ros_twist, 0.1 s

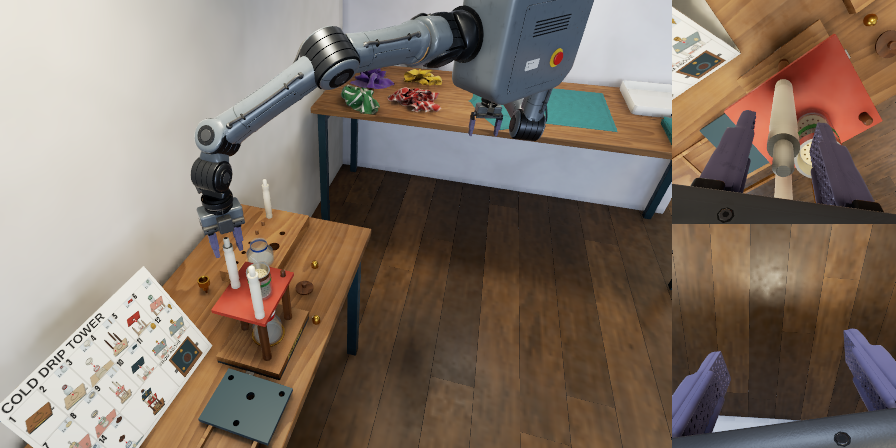R 329 -380 910, 0 0 -100, 58 82 0, 94. L 65 840 1055, 0 0 -100, -11 -99 0, 46. Base. Camera -756 1049 1763, 66 -42 -62, -54 -84 -1

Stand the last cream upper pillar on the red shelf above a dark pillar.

right_twist: {linear: {x: 0.000, y: 0.000, z: 0.000}, angular: {x: 0.00, y: 0.00, z: 0.00}}
right_gripper: {position: 0.094}
left_twist: {linear: {x: 0.001, y: 0.000, z: 0.146}, angular: {x: 0.00, y: 0.00, z: 0.00}}
left_gripper: {position: 0.046}
cmd_vel: {linear: {x: 0.000, y: 0.000}, angular: {z: 0.00}}
